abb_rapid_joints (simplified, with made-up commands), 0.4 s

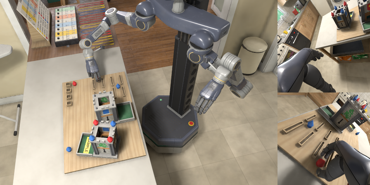R joints 77 75 -98 85 109 -64 -69, 443 -318 40, 0 -1 -100, 37 93 -1, 38, tips 15 20 124, 24 73 125, 6 74 125, -10 40 66, -21 39 60. L joints -78 -66 147 121 90 -113 5, 275 410 279, 0 0 -100, -100 0 0, 96, tips 15 12 123, 21 -106 124, 4 -106 125, -13 -107 122, -28 -104 102. Torso joints 545. Base. Camera 970 745 1219, -41 -49 -77, -74 67 -3
T_ROB_R: MoveAbsJ [77.5,74.6,-97.7,85.1,109.4,-64.2,-68.8], v10, fine, tool0;
T_ROB_R: g_MoveTo 38.2;
T_ROB_R: Set_thumb [15.3,20.3,124.4];
T_ROB_R: Set_index [23.8,73.3,125.2];
T_ROB_R: Set_middle [5.9,73.7,125.2];
T_ROB_R: Set_ring [-10.0,40.1,66.4];
T_ROB_R: Set_little [-20.8,39.0,59.7];
T_ROB_L: MoveAbsJ [-77.6,-66.2,146.7,121.1,89.8,-112.9,5.0], v10, fine, tool0;
T_ROB_L: g_MoveTo 96.0;
T_ROB_L: Set_thumb [15.0,12.0,123.1];
T_ROB_L: Set_index [21.1,-105.7,124.2];
T_ROB_L: Set_middle [4.0,-106.2,125.3];
T_ROB_L: Set_ring [-12.5,-106.9,121.5];
T_ROB_L: Set_little [-28.2,-104.4,102.2];
Set_torso [544.9];
Set_base [0.0,0.0,0.0];

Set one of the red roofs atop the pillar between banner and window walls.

T_ROB_R: MoveAbsJ [77.2,74.0,-99.2,84.3,109.4,-62.8,-69.9], v30, fine, tool0;
T_ROB_R: g_MoveTo 38.7;
T_ROB_R: Set_thumb [15.4,20.3,124.4];
T_ROB_R: Set_index [23.7,74.1,125.7];
T_ROB_R: Set_middle [5.8,74.0,125.7];
T_ROB_R: Set_ring [-10.0,40.2,66.6];
T_ROB_R: Set_little [-20.5,39.0,59.4];
Set_base [0.0,-0.1,0.0];
